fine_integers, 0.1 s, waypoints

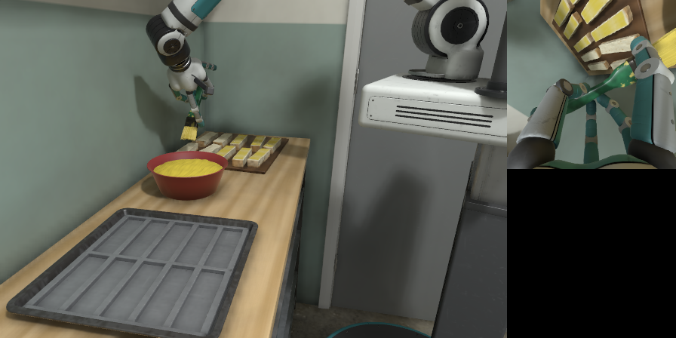R 672 75 1038, 26 -72 -65, 94 34 0, 18, tips 0 -17 147, 89 -29 145, 10 13 147, -11 14 147, -96 -31 142. Base. Camera -24 902 1205, 49 -80 -34, -85 -52 2
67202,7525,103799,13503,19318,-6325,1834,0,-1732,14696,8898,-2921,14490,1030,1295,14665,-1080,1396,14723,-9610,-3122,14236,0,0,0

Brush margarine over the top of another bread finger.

68997,990,101049,14850,18450,-6918,332,-100,1255,12600,8976,-2963,14498,1128,-821,13669,-1067,-924,13582,-9579,-3118,14254,-16,-61,4
